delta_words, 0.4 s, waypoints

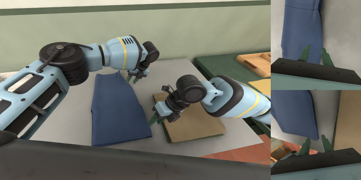R 89 408 136, -39 90 -20, 86 43 28, 38. L -26 404 382, -43 90 0, 87 41 27, 38. Base. Head 5 52. Camera 478, 0 79 62, 100 0 0

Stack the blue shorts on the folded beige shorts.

R right 13 up 26 away 6 tipaway 3 ccw 8 tipright 7 open 10 L left 14 up 29 near 12 tipnear 1 cw 11 tipright 8 open 10 B500500500
